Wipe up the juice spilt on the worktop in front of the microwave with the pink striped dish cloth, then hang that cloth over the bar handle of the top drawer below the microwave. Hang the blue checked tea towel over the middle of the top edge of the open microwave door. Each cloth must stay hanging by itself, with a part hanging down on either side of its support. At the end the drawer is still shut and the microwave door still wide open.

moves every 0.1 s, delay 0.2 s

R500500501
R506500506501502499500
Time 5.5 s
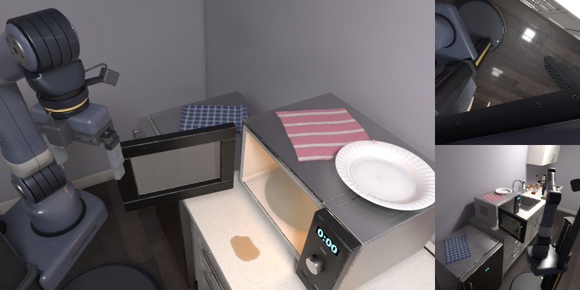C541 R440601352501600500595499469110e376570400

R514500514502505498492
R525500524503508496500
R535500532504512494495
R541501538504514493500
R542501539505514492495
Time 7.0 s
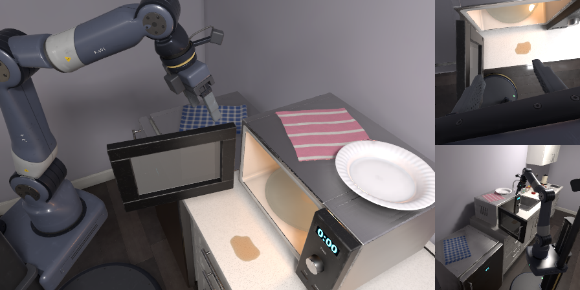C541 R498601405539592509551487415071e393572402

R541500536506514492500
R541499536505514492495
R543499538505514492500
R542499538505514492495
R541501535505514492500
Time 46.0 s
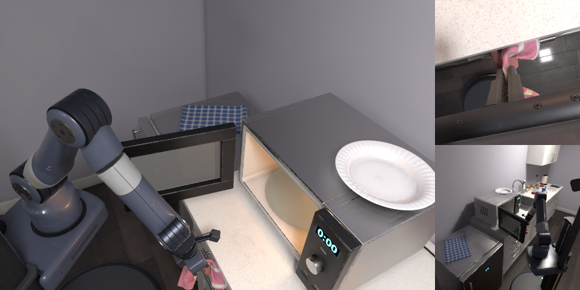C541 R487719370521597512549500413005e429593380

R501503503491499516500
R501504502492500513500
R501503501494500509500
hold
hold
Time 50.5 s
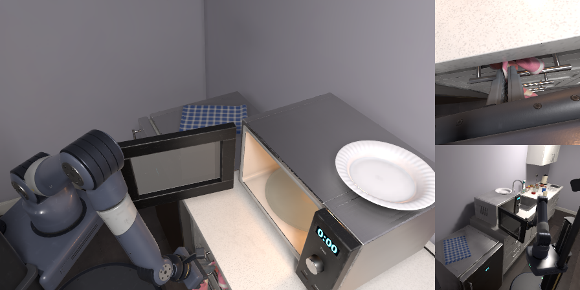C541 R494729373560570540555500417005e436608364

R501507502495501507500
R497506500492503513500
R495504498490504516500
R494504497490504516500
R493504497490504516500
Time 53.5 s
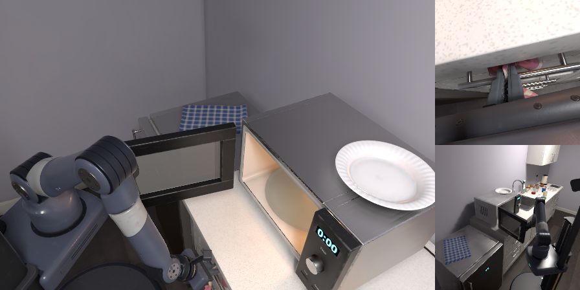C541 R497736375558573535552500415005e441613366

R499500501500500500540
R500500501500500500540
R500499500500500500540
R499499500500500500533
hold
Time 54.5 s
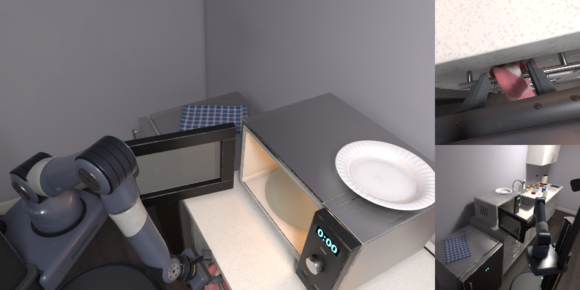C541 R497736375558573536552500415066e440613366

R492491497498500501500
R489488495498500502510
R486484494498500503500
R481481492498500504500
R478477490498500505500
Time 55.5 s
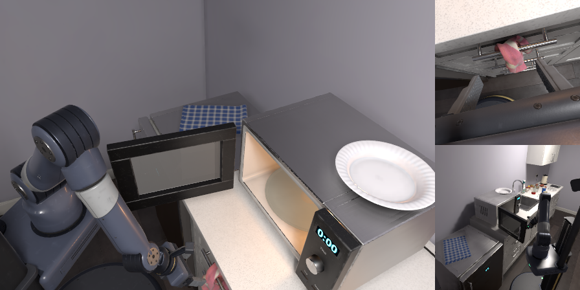C541 R479717366549583529552499414085e422593369

R494494498
hold
hold
R501488502500499501497
R501475505500499501493
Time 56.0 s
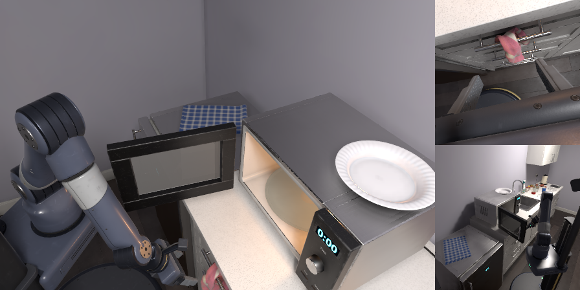C541 R476715365547584528552499414085e419590370

R502461507499499501500
R503452509499498502495
R504447510499498502500
R504446510499498502496
R504446510499498502500
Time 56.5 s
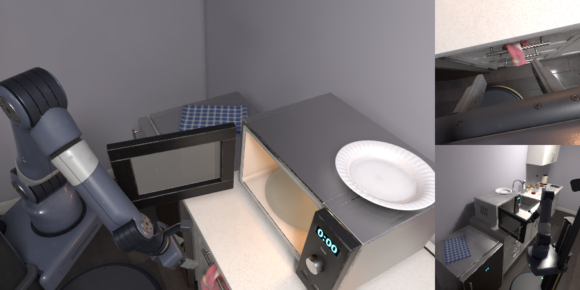C541 R478693368544586528554500416073e406579382

R503447509499498502495
R504446510499498502500
R504446510499498502496
R504446510499498502500
R504446510499499502495
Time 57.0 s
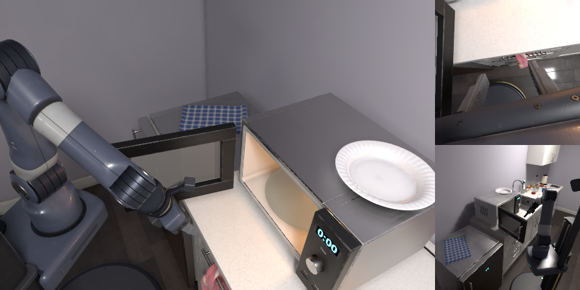C541 R480664374539588527557500418060e391573393

R503448513499498502500
R502449517499498502495
R500451522499498502500
R498454528499498502500
R497458534499502501500
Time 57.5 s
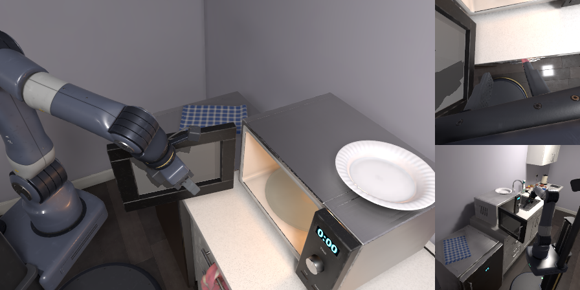C541 R480633383535590526559500420050e383571399

R495463539500506501500
R493470544500507500500
R492475547500506500500
R490480549501506500500
R490484551501507500500
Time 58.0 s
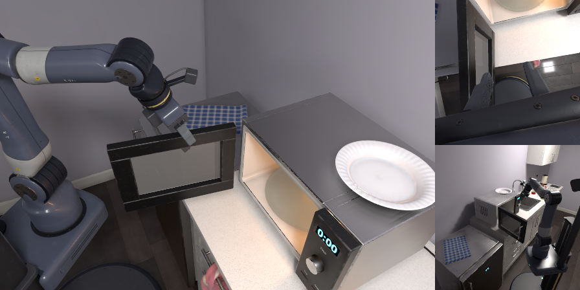C541 R477617403536591521552500415050e373570403

R490488553500507500500
R491492553500506500500
R493498554501506500500
R494503554501506499500
R496509554501504498500
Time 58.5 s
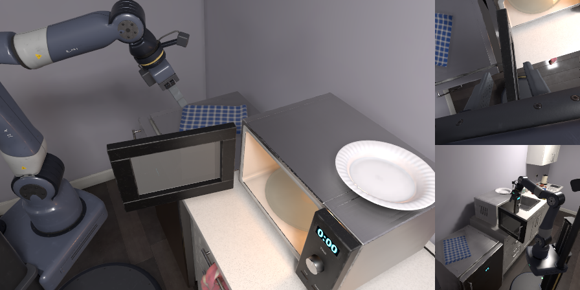C541 R472611432539591517541500409050e369570402

R497514553501502498500
R499520552502501498500
R500524550502501498500
R501528548501500498500
R502530546501500497500
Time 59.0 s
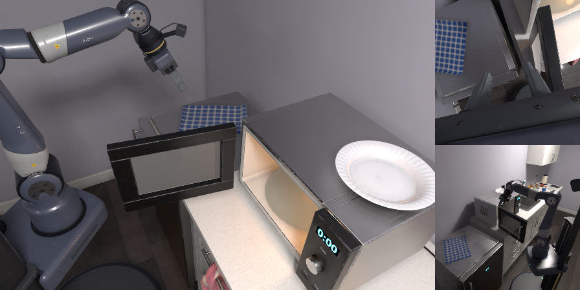C541 R470619460543589516536500407050e375570405

R503531546502501497500
R503531546
R503530545501500498500
R502531546501501497500
R502530545501501497500
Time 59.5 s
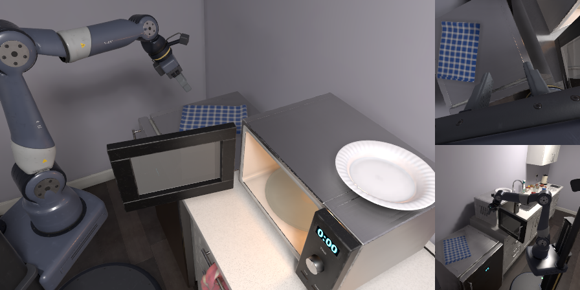C541 R472636486547587517534500406050e386572417

R502530546501500498500
R502530545502500498500
R502529544502501497500
R502529545501501497500
R502530546501501498500
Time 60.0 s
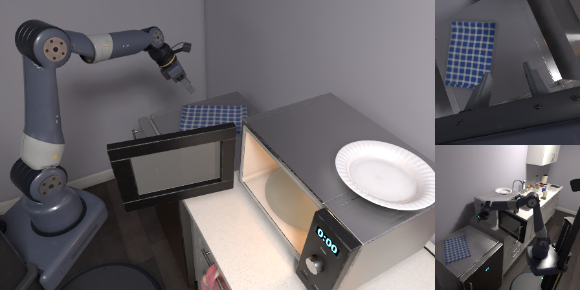C541 R473652511551584518533500405050e395579435

R503530545501501498500
R502530545502500497500
R502529545502500497500
R502529544501501497500
R502532543501501497500
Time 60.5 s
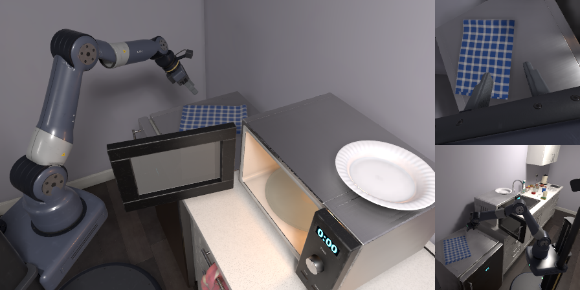C541 R474670539555581518531500405050e402593456

R501534541
R500536536501500498500
R500537531501500498500
R499538526
R499539521501500499500
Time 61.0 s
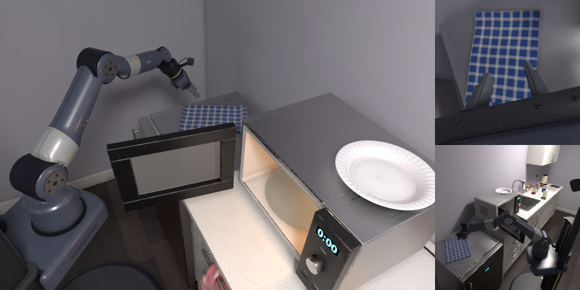C541 R474688558558579518530500404050e406615475

R498540515
R496541512
R496541511
R497541510
R498533507
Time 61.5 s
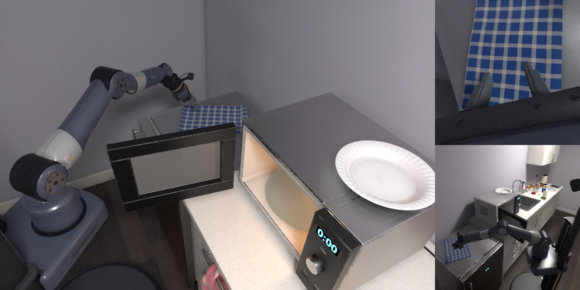C541 R472713568559579518529500404050e407635484

R498524505
R499511502
R499503500
hold
hold
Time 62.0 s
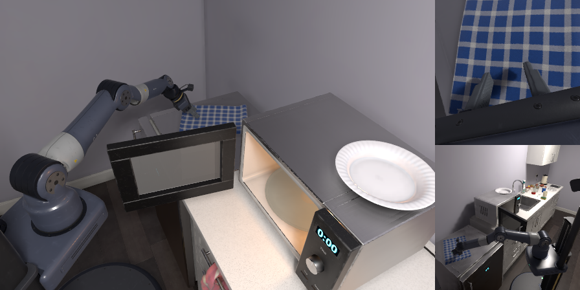C541 R472721570559579518530500404050e407645486

R500499499
hold
R500499498
R501499497
hold
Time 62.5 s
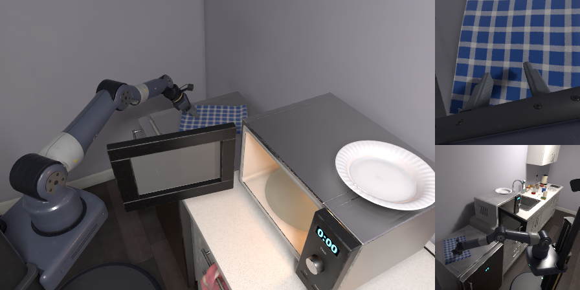C541 R472722570559579518530500404050e407645486

hold
hold
R499500499
R499502499
R500504499
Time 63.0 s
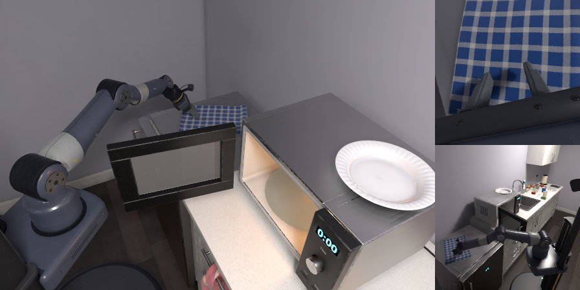C541 R472722570559579518530500404050e407645486

R500505499
R500505499
R500505499
R500505499
R500505499
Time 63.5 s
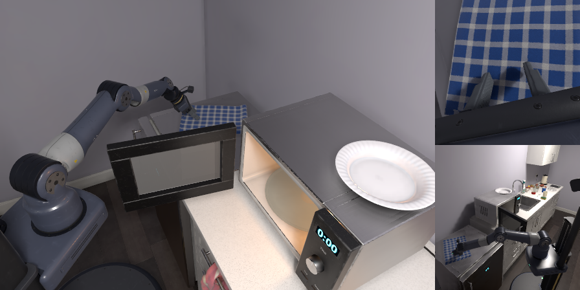C541 R472725570559579518530500404050e407647486

R500505499
R500504499
R500499499
hold
hold
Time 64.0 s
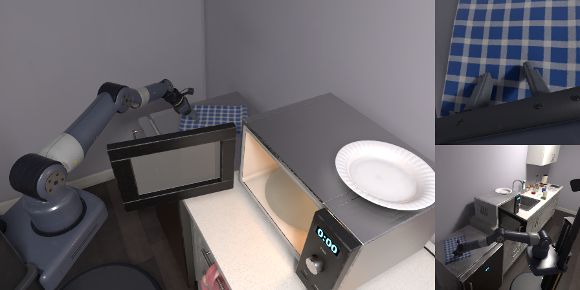C541 R472726570559579518530500404050e407648487

hold
hold
hold
R500501499
R500502499500500500490
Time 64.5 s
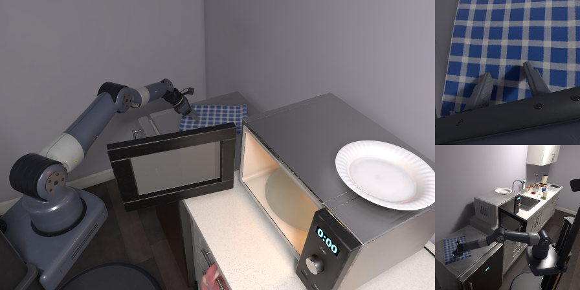C541 R472726570559579518530500404050e407648487

R500502499500500500490
R500502499500500500490
R500502499500500500490
R500502498500500501490
R500502498500500501490
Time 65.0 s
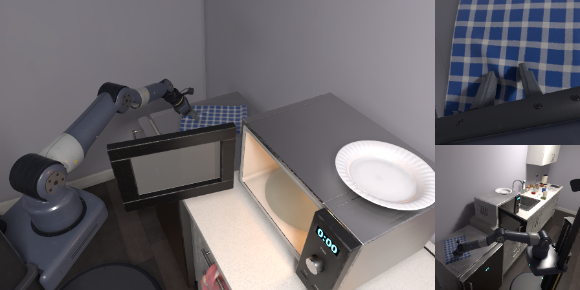C541 R472726570559578519530500404028e407649487

R500502498500500500490
R499502498500500500490
R499502499499500500491
R500502499499500500494
hold
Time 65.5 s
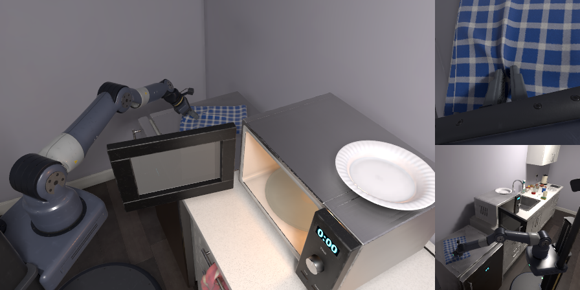C541 R472726570559578519530500404008e407649487

R500502498500500501495
hold
hold
hold
hold
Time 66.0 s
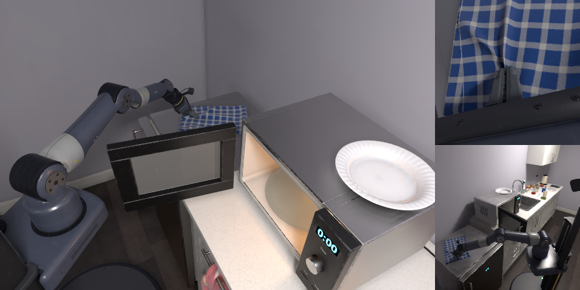C541 R472726570559579519530500405002e407649487

R500490497
R500476498
R500459499
R500449498
R500443496
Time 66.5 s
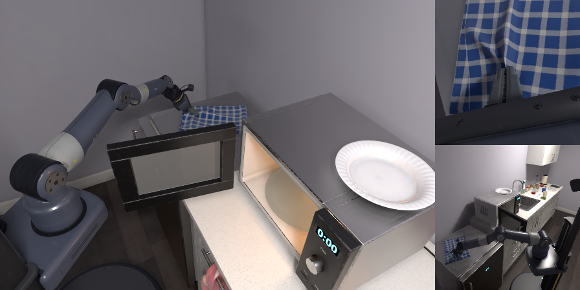C541 R472714570559579519530500405002e407642485

R499445492
R498447485499498500500
R497451478497494500500
R496453472496489499500
R495456469494485499500
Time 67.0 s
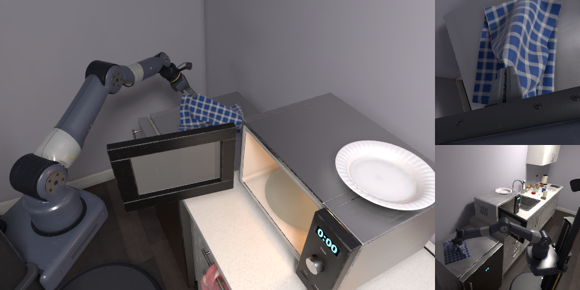C541 R471686562558579520536498407002e405619477

R494459464493483499500
R494462461494483500500
R493462459494484500500
R493463459494484499500
R493464460493484499500
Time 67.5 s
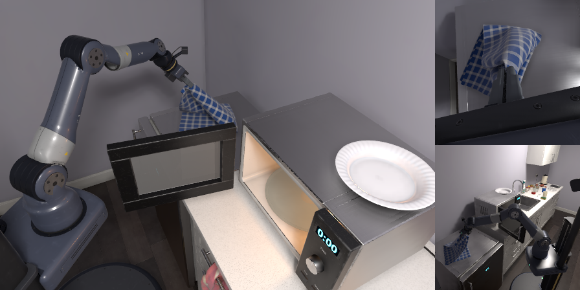C541 R468665542552580529563487423002e400593457

R493463459493485500500
R493463459494485500500
R493463459494484499500
R493463459494484499500
R493463459494484499500
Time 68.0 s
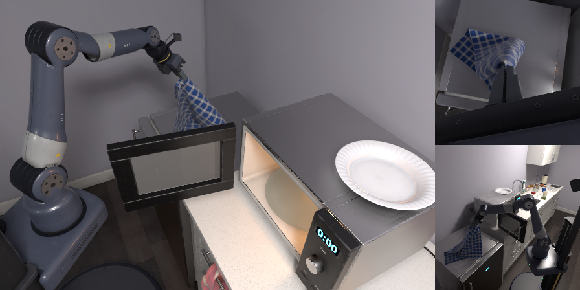C541 R464645520544583534582478447002e393578435

R494463459493484500500
R494463458493484500500
R493463459494484499500
R493463458494483499500
R494463459493484499500
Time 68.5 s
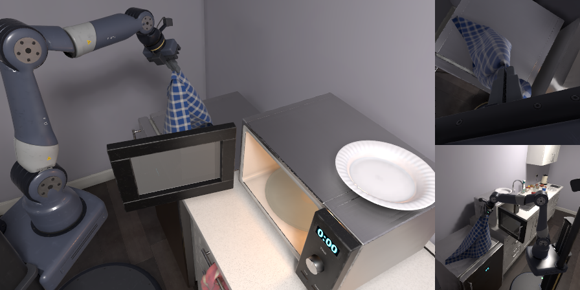C541 R460625498535586536593472476002e384572416

R494463459493484499500
R493463458494484499500
R494463458494484499500
R494463458493484499500
R495465460493484499500
